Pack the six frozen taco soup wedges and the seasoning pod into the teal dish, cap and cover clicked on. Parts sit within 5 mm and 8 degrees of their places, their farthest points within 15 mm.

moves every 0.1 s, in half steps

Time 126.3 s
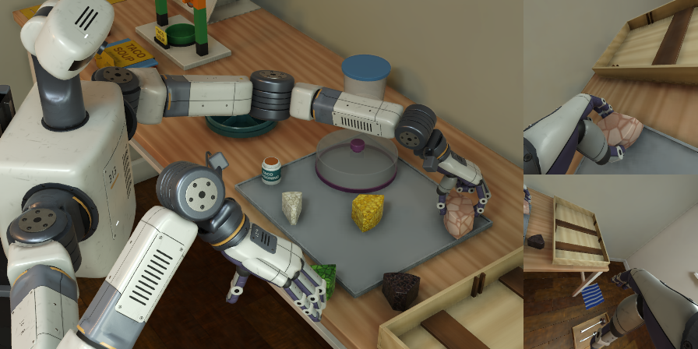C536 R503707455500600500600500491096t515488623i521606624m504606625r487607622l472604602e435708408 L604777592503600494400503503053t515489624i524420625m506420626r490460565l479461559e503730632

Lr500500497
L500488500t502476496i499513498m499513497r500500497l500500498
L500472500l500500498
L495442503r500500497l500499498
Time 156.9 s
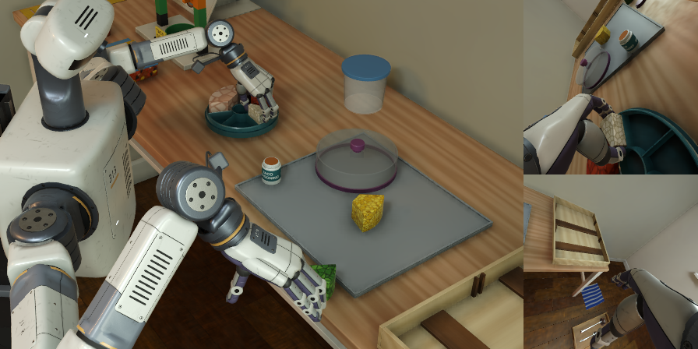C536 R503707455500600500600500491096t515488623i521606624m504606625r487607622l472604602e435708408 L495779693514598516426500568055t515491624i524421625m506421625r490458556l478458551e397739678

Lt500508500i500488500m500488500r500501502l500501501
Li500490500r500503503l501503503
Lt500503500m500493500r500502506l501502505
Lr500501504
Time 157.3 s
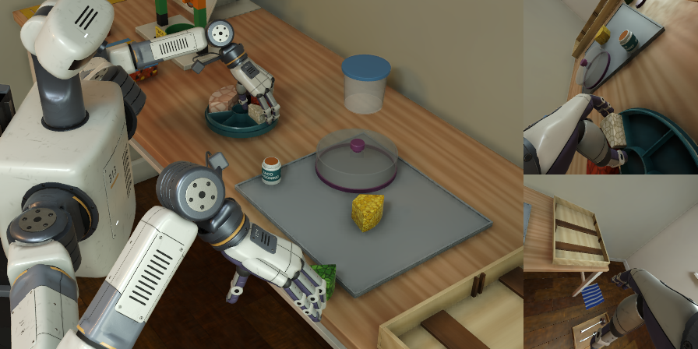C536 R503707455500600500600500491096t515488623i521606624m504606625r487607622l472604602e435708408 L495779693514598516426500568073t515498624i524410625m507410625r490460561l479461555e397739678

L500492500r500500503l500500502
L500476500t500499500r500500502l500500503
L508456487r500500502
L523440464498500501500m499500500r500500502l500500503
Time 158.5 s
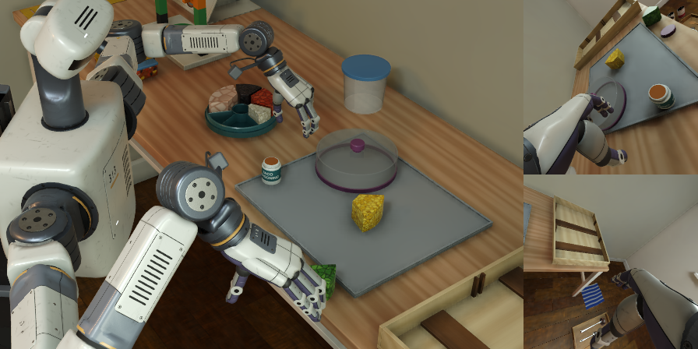C536 R503707455500600500600500491096t515488623i521606624m504606625r487607622l472604602e435708408 L518765655508599510424499565072t515497624i524410625m506410625r490460566l479461559e417726686

L569500394495496503500
L567500394495496503500
L568500395494496502500
L566500396492496503500
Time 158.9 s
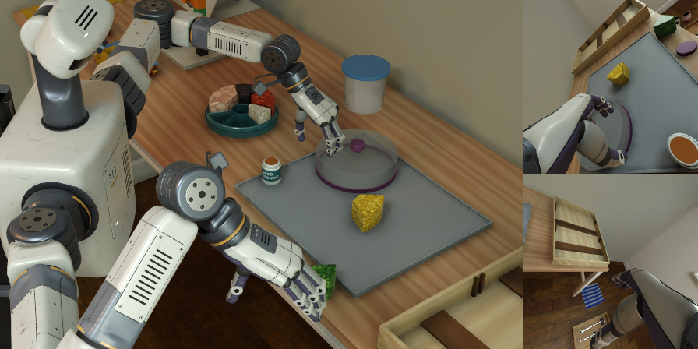C536 R503707455500600500600500491096t515488623i521606624m504606625r487607622l472604602e435708408 L531766635505600507422500563072t515497624i524410625m506410625r490460566l479461559e436714687

L568500395492496503500
L567500394495496503500
L568500392495496503500
L568502392495498503500
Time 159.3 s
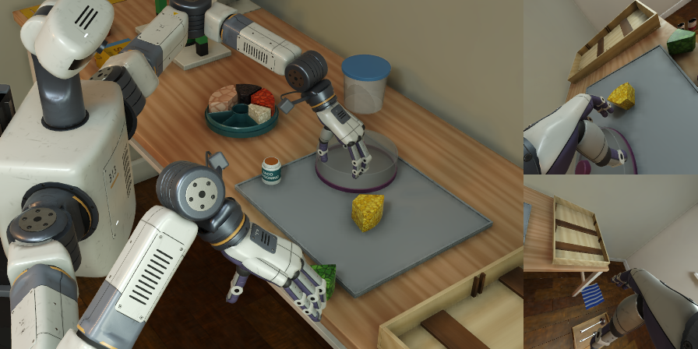C536 R503707455500600500600500491096t515488623i521606624m504606625r487607622l472604602e435708408 L543766615502600504421499561072t515497624i524410625m506410625r490460566l479461559e458703680

L564504400494498502500
L558506409494496502500
L548508426
L533510450497498502500
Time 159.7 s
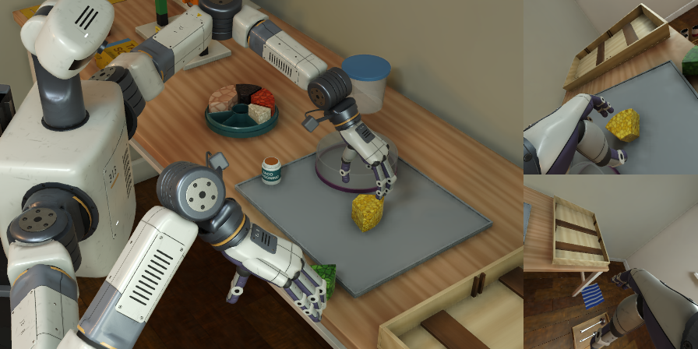C536 R504707455500600500600500491096t515488623i521606624m504606625r487607622l472604602e435708408 L553767599500600501420500559072t515497624i524410625m506410625r490460566l479461559e475699670

L519510472
hold
hold
L498500501
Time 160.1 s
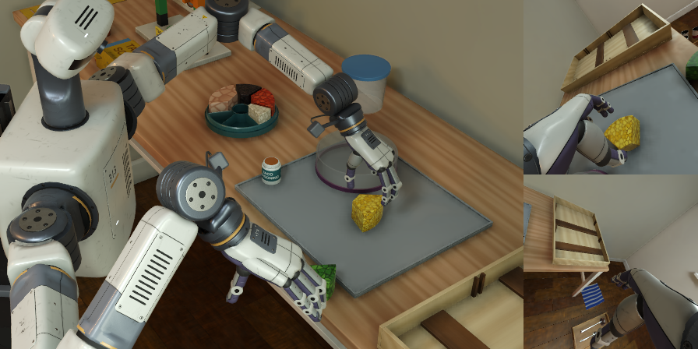C536 R503707455500600500600500491096t515488623i521606624m504606625r487607622l472604602e435708408 L555768597500600500419500559072t515497624i524410625m506410625r490460566l479461559e479699667

hold
L500502500
L500516500
L498530501
L497544500500498500500
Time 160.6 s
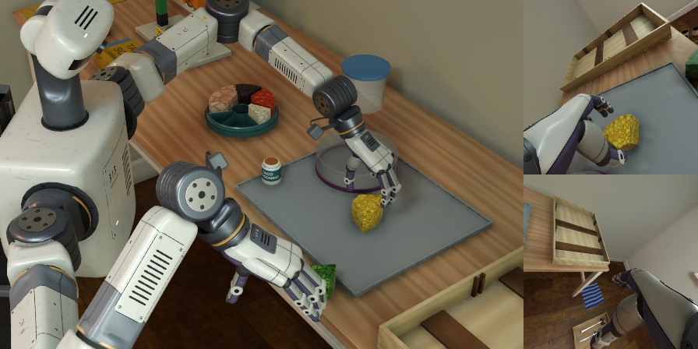C536 R503707455500600500600500491096t515488623i521606624m504606625r487607622l472604602e435708408 L555770597500600500419500559072t515497624i524410625m506410625r490460566l479461559e479700667

L500544500e510508493
L500536500
L500522500
L500510500
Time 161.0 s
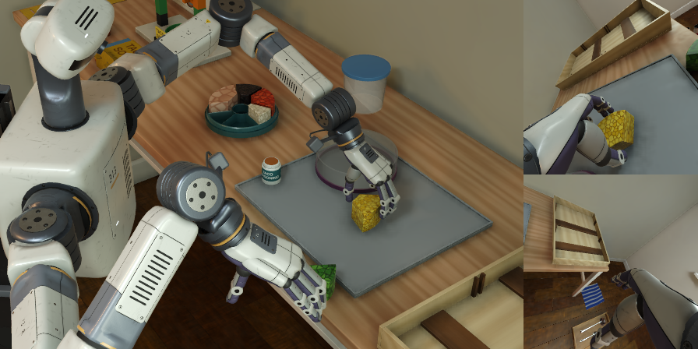C536 R503707455500600500600500491096t515488623i521606624m504606625r487607622l472604602e435708408 L555777596500600500419500559072t515497624i524410625m506410625r490460566l479461559e480701666

hold
hold
hold
Lt500495500i500505500m500505500
hold
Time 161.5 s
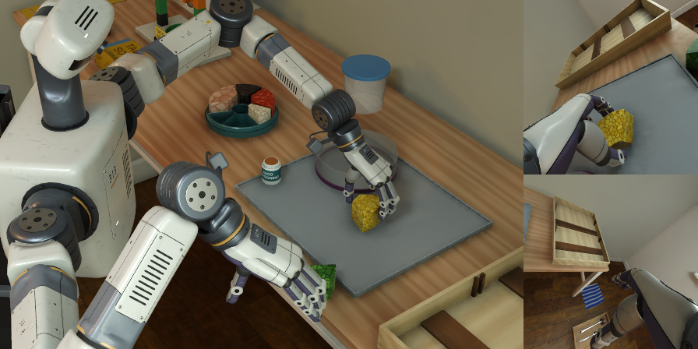C536 R503707455500600500600500491096t515488623i521606624m504606625r487607622l472604602e435708408 L555778596500600500419500559067t515494624i524413625m506412625r490460566l479461559e481702666

Lt500495500i500505500m500505500
Lt500495500i500505500m500505500
Lt500495500i500505500m500505500
Lt500496500i500505500m500505500
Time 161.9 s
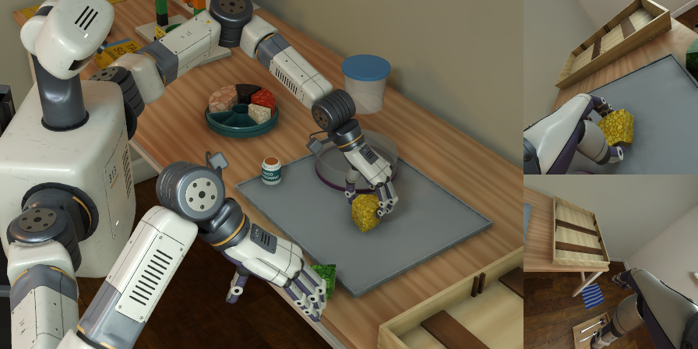C536 R503707455500600500600500491096t515488623i521606624m504606625r487607622l472604602e435708408 L555778596500600500419500559055t515489624i524419625m506419626r490460566l479461559e481701666

Lt500496500i500505500m500505500
Li500502500m500502500
Lt500487499i500505500m500505499r500499498l500500498
Lt501478497i499509499m500509498r500500497
L500492500t502476496i499510499m500510497r500500497l501500497
L500476500t502475496i499513498m500513497r500500497
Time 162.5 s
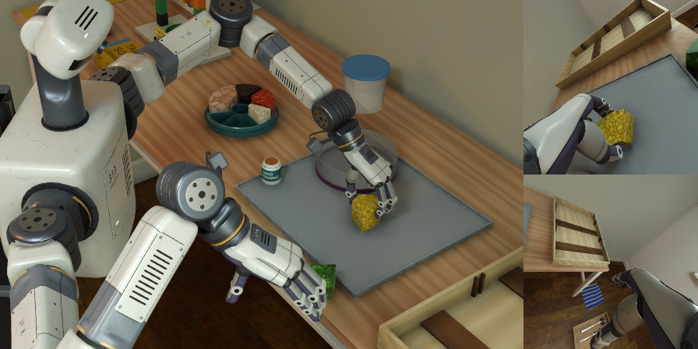C536 R503707455500600500600500491096t515488623i521606624m504606625r487607622l472604602e435708408 L555778597500600500419500559052t515487624i524420626m506420626r490460563l479461557e481701666

L493450507500504500500r500500497l501499498
L482426523499508498500r500500497l500500498
L464416546500514500500r500500497l500500498
L447426567500520500500
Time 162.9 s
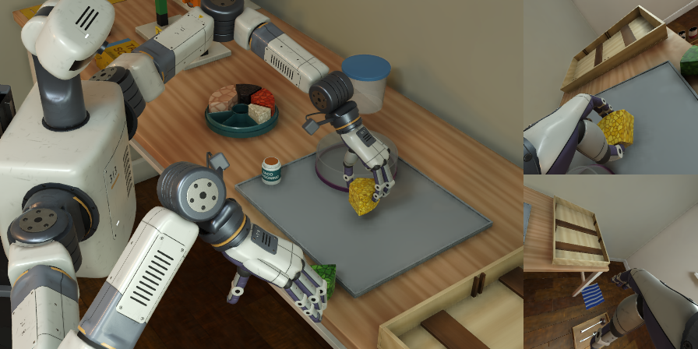C536 R504707455500600500600500491096t515488623i521606624m504606625r487607622l472604602e435708408 L552766600500600500422500562051t515487625i524421625m506420625r490460560l479460554e474700671

L433446582500526500500r500499497l500499498
L429468590500528500500
L427482597500528500500
L427492597500530500500m500512497r499499499l500499499
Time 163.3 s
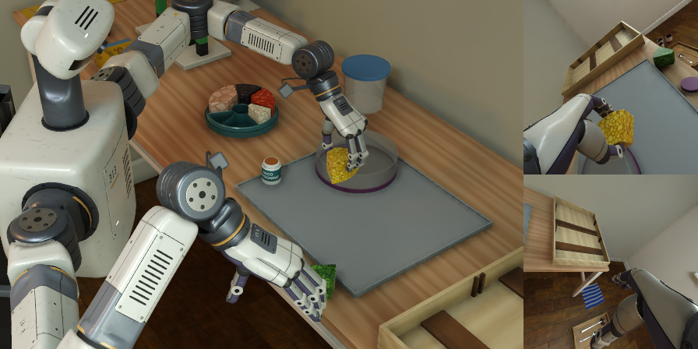C536 R504707455500600500600500491096t515488623i521606624m504606625r487607622l472604602e435708408 L539759617501600500433500574051t515487625i524421625m506420625r490459557l479460552e457705681

L424498596501530502500
L424500596501530502500
L424500596501528502500r500498499l500499499
L425500598498530501500
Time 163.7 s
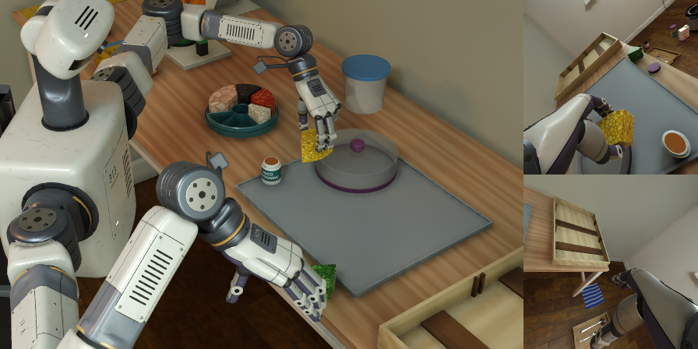C536 R503707455500600500600500491096t515488623i521606624m504606625r487607622l472604602e435708408 L525758635501600500448500586051t515487625i524421625m506420625r490458556l478458551e439712686

L427500597500530503500
L425500598501530502500e437536501
L425500598501530502500
L425500598501530502500
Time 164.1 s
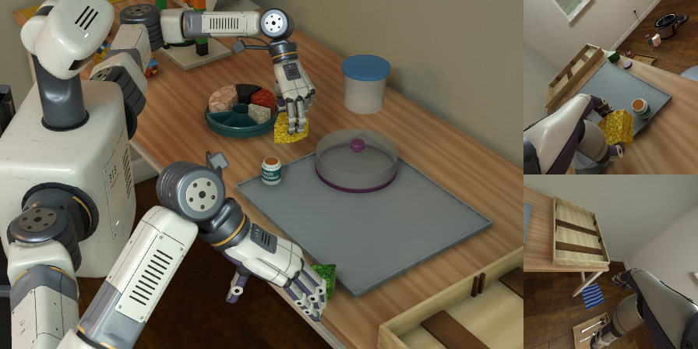C536 R504707455500600500600500491096t515488623i521606624m504606625r487607622l472604602e435708408 L512758652501600500466500594051t515487625i524421625m506420625r490457556l478458551e427718687

L425500598501530502500
L427500597501528502500
L425502598501528502500
L424506596501530502500
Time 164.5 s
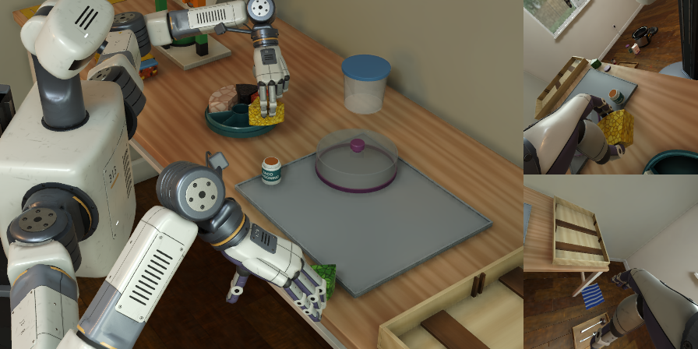C536 R503707455500600500600500491096t515488623i521606624m504606625r487607622l472604602e435708408 L498759671501600500484501599051t515487625i524421625m506420625r490457556l478458551e419722687

L427510591501528502500e478512496
L436514583502526503500e485512496
L450518565502520503500e489500498
L467522543501514502500e493492500
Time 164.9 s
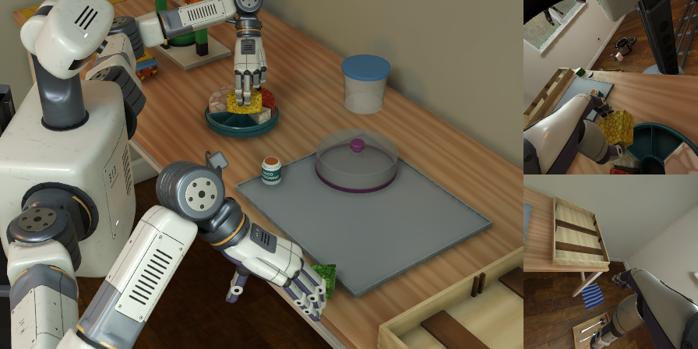C536 R503706455500600500600500491096t515488623i521606624m504606625r487607622l472604602e435708408 L486761686501600500501500600051t515487625i524421625m506420625r490457556l478458551e415724686

L483520524e493488500
L494510509501502502500
hold
hold
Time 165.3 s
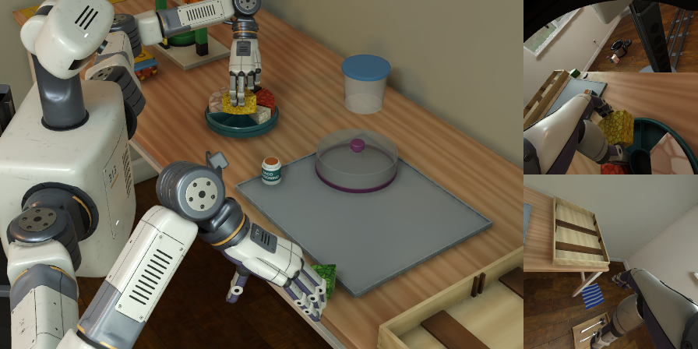C536 R503707455500600500600500491096t515488623i521606624m504606625r487607622l472604602e435708408 L484764689500600500503500600051t515487625i524421625m506420625r490457556l478458551e414723686

hold
L500518500
L500538497500498500500
L500550497
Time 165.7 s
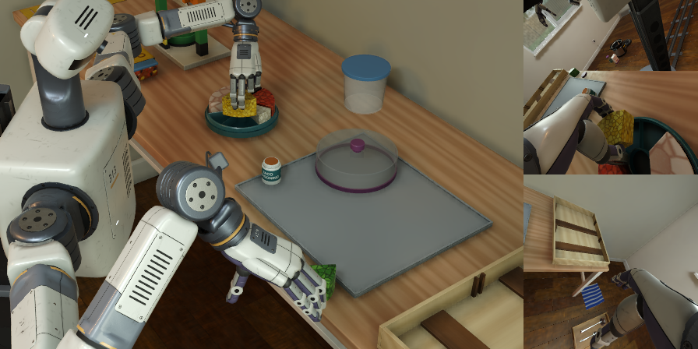C536 R503707455500600500600500491096t515488623i521606624m504606625r487607622l472604602e435708408 L484767689500600500503500600051t515487625i524421625m506420625r490457556l478458551e414723686

L499546498500498500500t503475495
L500542500
L500536500
L500528500
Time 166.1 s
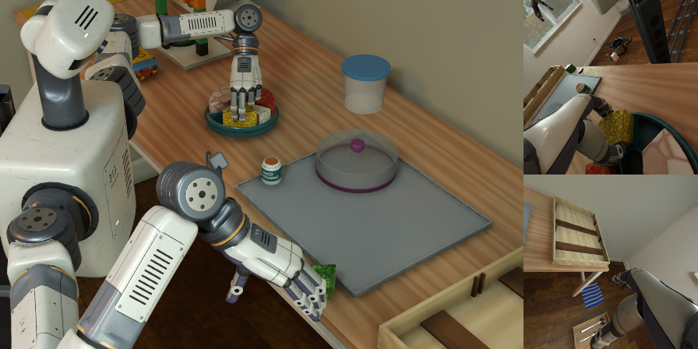C536 R503707455500600500600500491096t515488623i521606624m504606625r487607622l472604602e435708408 L484775689500600500502500600051t516487624i524421625m506420625r490457556l478458551e414723686

L500520500
hold
hold
hold
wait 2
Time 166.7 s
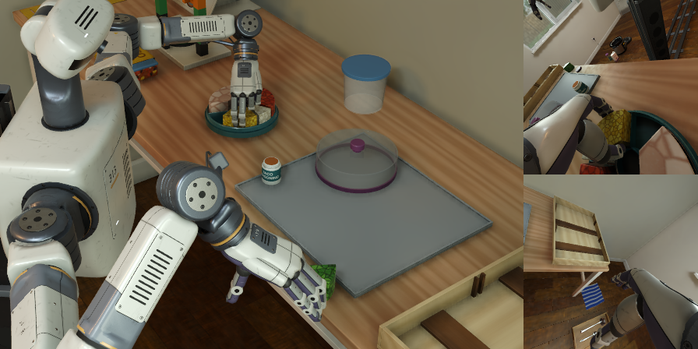C536 R503707455500600500600500491096t515488623i521606624m504606625r487607622l472604602e435708408 L484778689500600500502500600051t517487624i524420625m506420625r490457556l478458551e414722686

L499500498t500488499i499506500m500506499
Lt499500500i500501500m500501500
Lt500502500i500498500m500498500
Lt500504500i500496500m500496500
Lt500509500i500489500m500490500r500501502l500501501
Lt500509500i500491500r500503504l501502504
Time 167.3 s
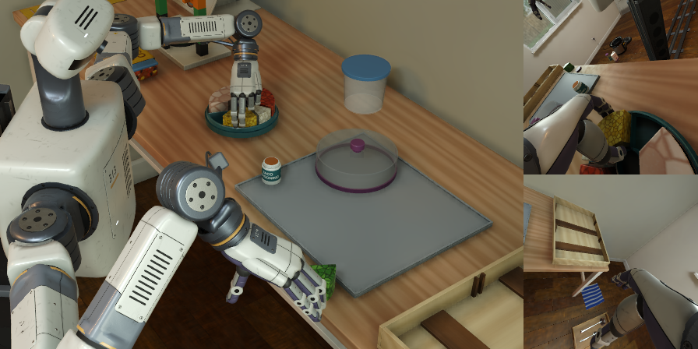C536 R503707455500600500600500491096t515488623i521606624m504606625r487607622l472604602e435708408 L484778689500600500502500600058t516491625i524417626m506417626r490457556l478458551e414722686

Lt499505500i500495500r500501505l500501503
Lm500499500r500501503l501502505
L500490500t499499500r500500502l500500503
L500474500r500500502l500500503
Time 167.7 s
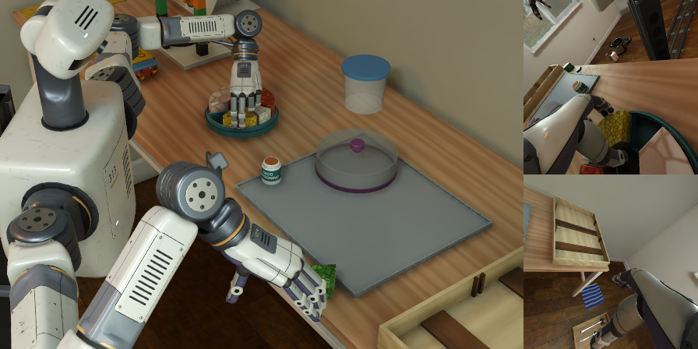C536 R503707455500600500600500491096t515488623i521606624m504606625r487607622l472604602e435708408 L484778689500600500502500600072t515497625i524410626m506410626r490459561l478460556e414722686

L506454484500496500500r500500502l500500502
L513440456500488500500r500500502e488512497
L524444424500480500500r500500502
L531458399500474500500r500500502l501500501
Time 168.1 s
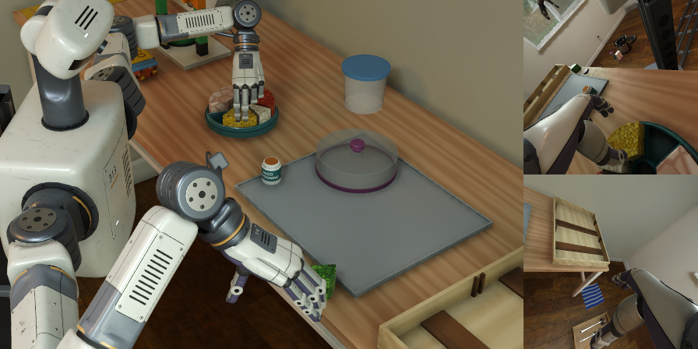C536 R503707455500600500600500491096t515488623i521606624m504606625r487607622l472604602e435708408 L486768682500600500496500600072t515497625i524410626m506410626r490459564l478460558e412724685

L536478386500470500500r500500502
L539490379500470500500
L538496377497468500500r500501501l500501501e500500500
L538500377497468500500e508502501
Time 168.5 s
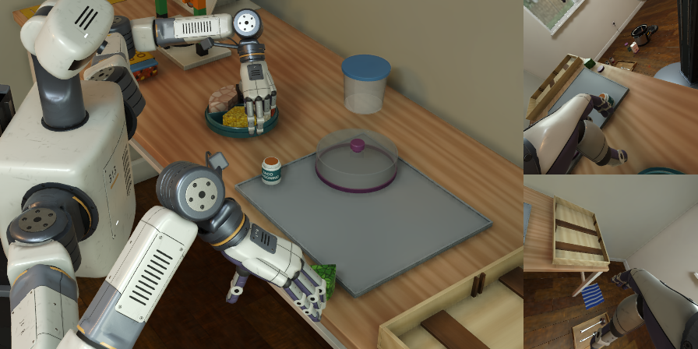C536 R503707455500600500600500491096t515488623i521606624m504606625r487607622l472604602e435708408 L493765660500600501477499597072t515497625i524410626m506410626r490459565l479461559e411724685

L537500380499468498500e517498503
L537500380499470498500e531490505
L539500379499470498500
L539502379499470498500
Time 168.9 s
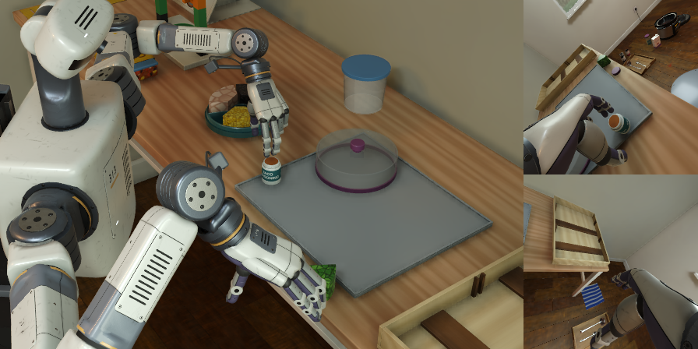C536 R503707455500600500600500491096t515488623i521606624m504606625r487607622l472604602e435708408 L499765637500600501458499591072t515497625i524410626m506410626r490460566l478461560e416722686

L539502379499468498500
L538502377499468498500
L538502377499468498500
L539500379499470498500
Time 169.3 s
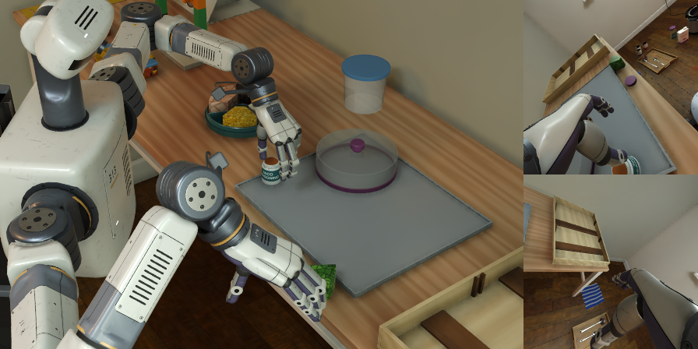C536 R503707455500600500600500491096t515488623i521606624m504606625r487607622l472604602e435708408 L505765617500600501442499582072t515497625i524410626m506410626r490460566l478461560e431715687

L540500378499468498500
L540500378499468498500e645452463
L538500377499468498500e653450445
L536500378500468500500e655452428
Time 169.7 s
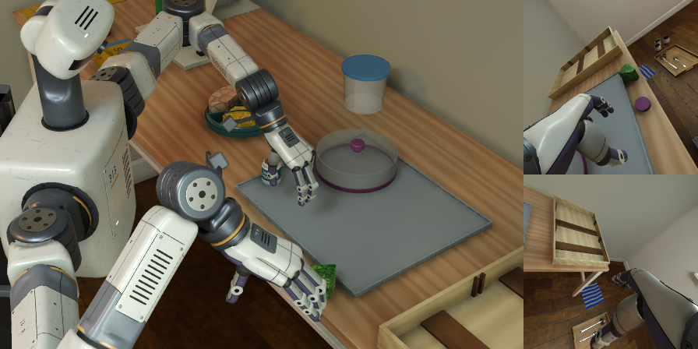C536 R503707455500600500600500491096t515488623i521606624m504606625r487607622l472604602e435708408 L513765592500600501426500567072t515497625i524410626m506410626r490460566l478461560e457707681

L536500378498468501500e651462412
L538502377497468500500e643468398
L539502379499468498500
L537504380499468498500
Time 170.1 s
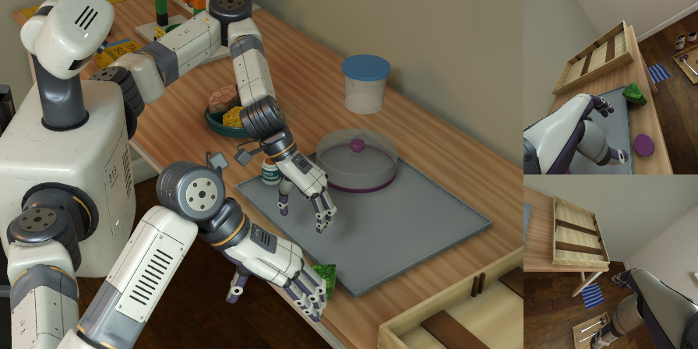C536 R503707455500600500600500491096t515488623i521606624m504606625r487607622l472604602e435708408 L520766569500600501414500550072t515497625i524410626m506410626r490460566l478461560e484700662

L535506384500470500500
L530514395498472501500
L524520417500478500500e560506398
L517522444499484498500e537508432
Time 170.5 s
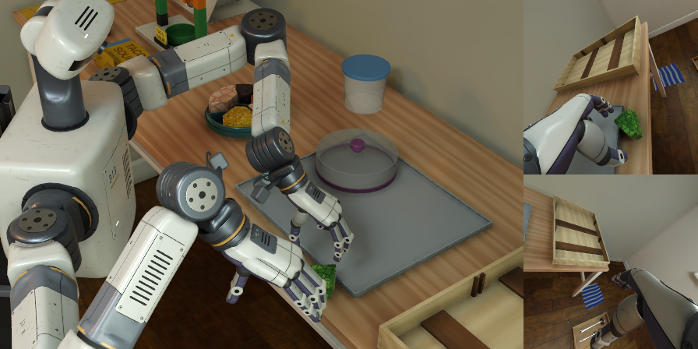C536 R503707455500600500600500491096t515488623i521606624m504606625r487607622l472604602e435708408 L525767551500600500407499536072t515497625i524410626m506410626r490460566l478461560e501701639

L509520471
hold
hold
hold
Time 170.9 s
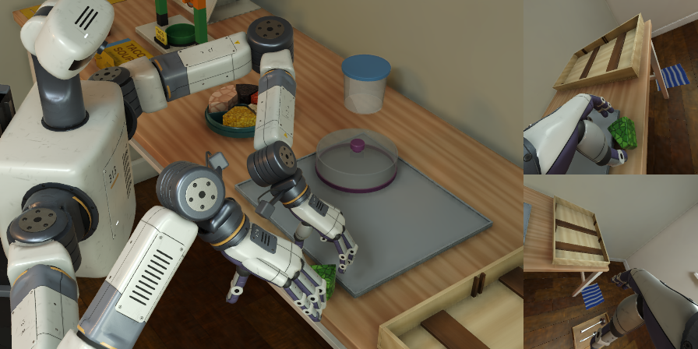C536 R503707455500600500600500491096t515488623i521606624m504606625r487607622l472604602e435708408 L527770545500600500405500531072t515497625i524410626m506410626r490460566l478461560e503702634

hold
L500516500
L500532500500498500500
L500546500
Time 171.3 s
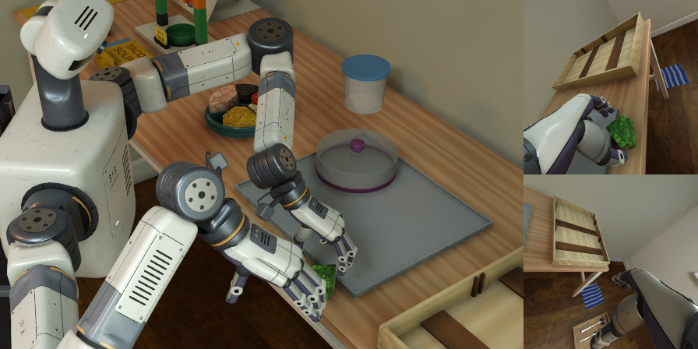C536 R503707455500600500600500491096t515488623i521606624m504606625r487607622l472604602e435708408 L527773545500600500405500531072t515497625i524410626m506410626r490460566l478461560e504703634

L500544500
L500534500
L500522500
L500510500
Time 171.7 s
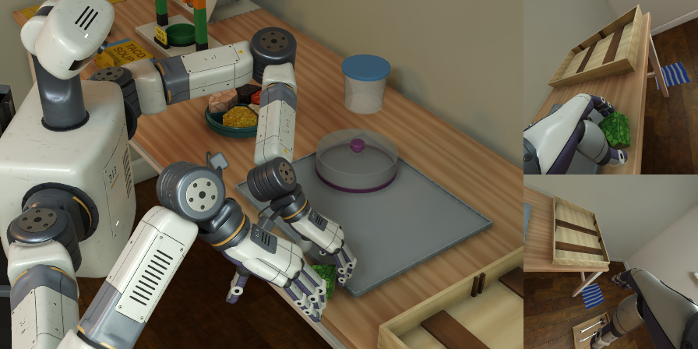C536 R504707455500600500600500491096t515488623i521606624m504606625r487607622l472604602e435708408 L527779545500600500405500530072t515497625i524410626m506410626r490460566l478461560e504708633

hold
hold
Lt500496500i500504500m500505500
hold
Lt500496500m500505500
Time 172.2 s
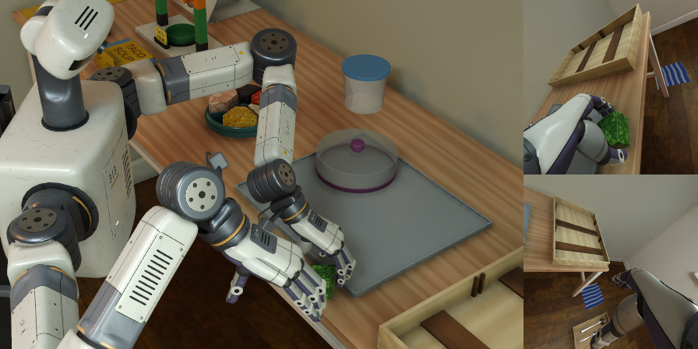C536 R503707455500600500600500491096t515488623i521606624m504606625r487607622l472604602e435708408 L527780545500600500405500530066t515494625i524413626m506414626r490460566l478461560e504708633

Lt500496500i500504500m500505500
Li500504500m500505500
Lt500496500i500504500m500505500
Lt500496500i500504500m500506500
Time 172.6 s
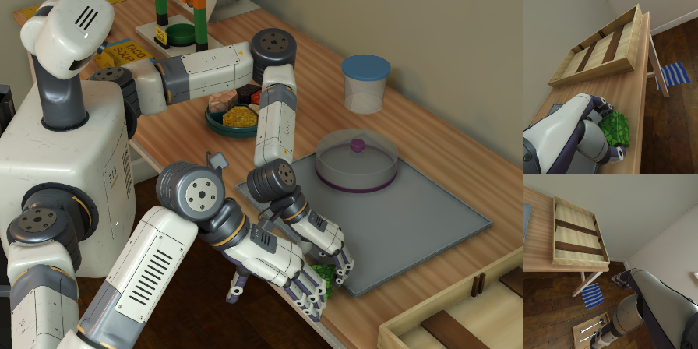C536 R503707455500600500600500491096t515488623i521606624m504606625r487607622l472604602e435708408 L527780545500600500405500530057t515490625i524417626m506419626r490460566l478461560e504708633

Lt500496500i500505500m500506500
Lt500501500i500505500m500500499
Li500505500
Lt500495500i499502500m500504499
